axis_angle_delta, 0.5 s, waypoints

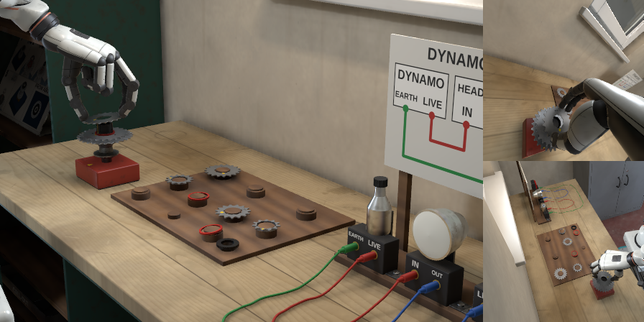R 464 299 156, 10 -5 -99, 89 -43 11, 64, tips 22 25 177, 33 109 178, 9 112 178, -14 61 80, -31 59 73. Camera 16 -1311 581, 41 86 -31, 90 -43 -1

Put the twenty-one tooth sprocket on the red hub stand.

position: 0.2 -0.1 -1.2; rotation: -0.73 0.68 0.01 0.2; gripper: 5.0; thumb: 0.1 1.5 -0.2; index: -0.1 -0.6 -0.1; middle: 0.0 -0.9 -0.2; ring: 0.0 0.0 0.0; little: 0.1 0.0 0.0
